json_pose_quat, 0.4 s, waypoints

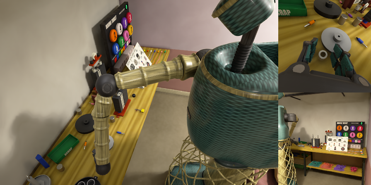R 736 -78 47, 30 -72 -62, -92 -38 0, 52. Base. Camera 407 550 1194, 3 -72 -69, -100 3 -7
{"arm": {"position": [0.736, -0.078, 0.047], "rotation": [0.240, 0.749, -0.501, 0.362], "gripper": 0.052}, "base": [0.000, 0.000, 0.000]}

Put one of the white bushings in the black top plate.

{"arm": {"position": [0.736, -0.078, 0.033], "rotation": [0.239, 0.750, -0.500, 0.362]}}
